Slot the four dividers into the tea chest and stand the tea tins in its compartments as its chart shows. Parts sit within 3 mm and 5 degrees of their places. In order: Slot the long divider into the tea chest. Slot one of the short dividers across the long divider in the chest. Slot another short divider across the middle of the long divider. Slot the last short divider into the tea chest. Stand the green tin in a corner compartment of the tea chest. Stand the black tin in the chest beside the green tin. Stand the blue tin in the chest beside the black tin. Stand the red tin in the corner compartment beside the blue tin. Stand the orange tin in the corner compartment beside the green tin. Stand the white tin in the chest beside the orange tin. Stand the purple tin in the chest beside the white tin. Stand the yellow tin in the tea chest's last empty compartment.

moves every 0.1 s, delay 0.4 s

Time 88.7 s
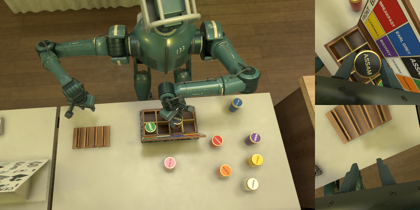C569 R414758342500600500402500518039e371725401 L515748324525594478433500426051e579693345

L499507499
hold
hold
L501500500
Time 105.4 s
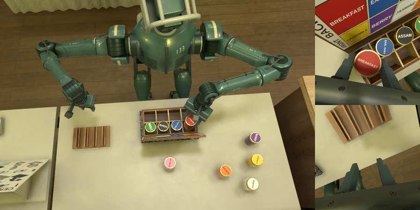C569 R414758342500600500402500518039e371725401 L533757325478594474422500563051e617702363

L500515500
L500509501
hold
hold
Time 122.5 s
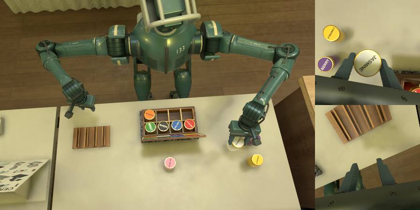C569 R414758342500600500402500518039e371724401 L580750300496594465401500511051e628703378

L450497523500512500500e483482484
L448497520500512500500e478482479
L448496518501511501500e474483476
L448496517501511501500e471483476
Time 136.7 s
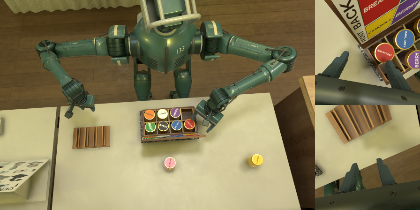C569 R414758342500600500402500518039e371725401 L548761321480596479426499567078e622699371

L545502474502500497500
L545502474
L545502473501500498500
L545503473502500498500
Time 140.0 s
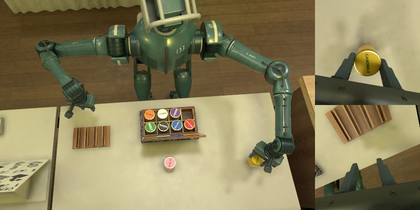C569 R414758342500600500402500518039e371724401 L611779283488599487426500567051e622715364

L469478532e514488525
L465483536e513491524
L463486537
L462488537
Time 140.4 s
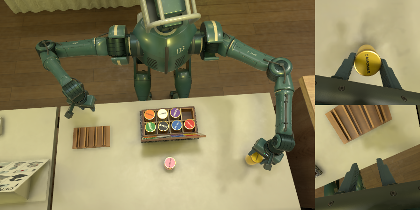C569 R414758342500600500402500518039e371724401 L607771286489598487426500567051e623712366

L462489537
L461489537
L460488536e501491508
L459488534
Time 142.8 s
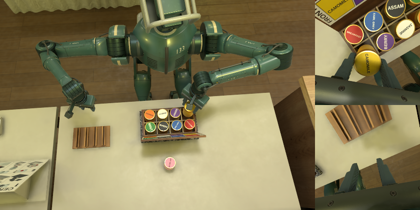C569 R414758342500600500402500518039e371725401 L533754341488598487426500567051e611687367

L500523500e497506493
L500520500e498506493
L500515500e498506494
L500508500e499503497
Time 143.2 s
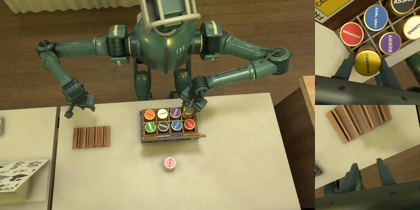C569 R414758342500600500402500518039e371725401 L533764341489599487426501567051e611690363

hold
hold
L500500500500500500510
hold
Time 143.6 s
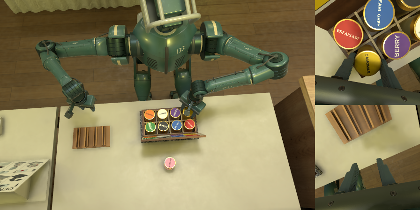C569 R414758342500600500402500518039e371724401 L533772341489599487426501567051e609693360

hold
hold
L500498500
L500485500
L503471500
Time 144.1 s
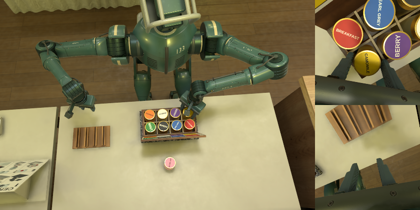C569 R414758342500600500402500518039e371724401 L533772341489599487426501567061e609693360

L515464501
L528463503
L537466503e531504538
L542471504501500500500e531509540
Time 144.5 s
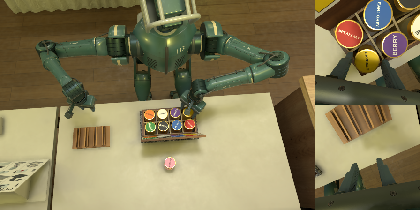C569 R414758342500600500402500518039e371724401 L533767341489599487426501567061e610692361

L545476504e530516539
L545481503e526520535
L537493502e519519527
L525504502
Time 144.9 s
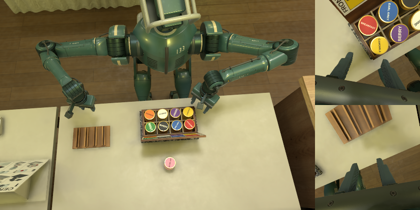C569 R414758342500600500402500518039e371725401 L546752342489598487426501567061e621692374

L513506501
L504503500
hold
hold
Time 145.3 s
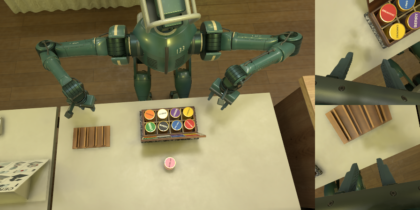C569 R414758342500600500402500518039e371725401 L564746343488598487426500567061e632700389

hold
hold
hold
hold
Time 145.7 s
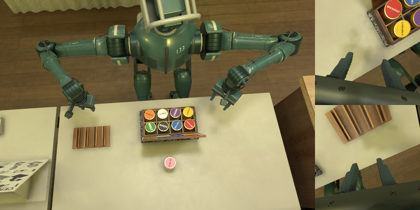C569 R414758342500600500402500518039e371725401 L566747343489599487426501567061e634702391

hold
hold
hold
hold
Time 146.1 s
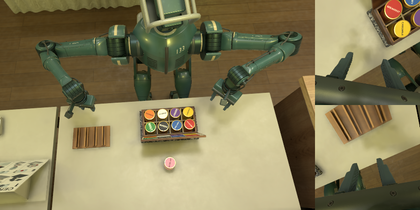C569 R414758342500600500402500518039e371725401 L565747343489599487426501567061e634702391

hold
hold
hold
hold
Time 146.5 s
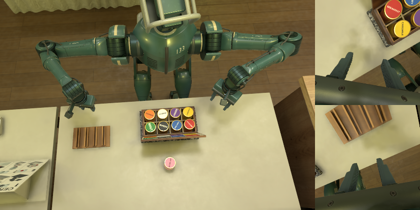C569 R414758342500600500402500518039e371725401 L565747343489599487426501567061e634702391

done
